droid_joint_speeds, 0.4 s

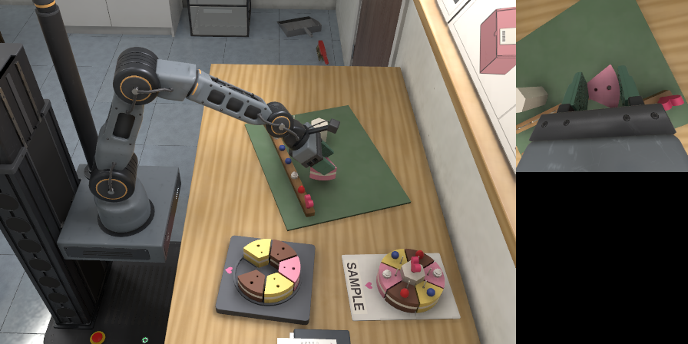R joints -7 14 107 -19 15 -156, 606 51 85, 70 0 -71, 0 -100 -1, 46. Torso joints 283. Base. Camera 467 -886 1002, -3 70 -72, 100 4 0

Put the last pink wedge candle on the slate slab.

[0.18, -0.29, 0.08, -0.20, 0.43, 0.57, 0.56, 0.000, 0.000, 0.000, 0.000]
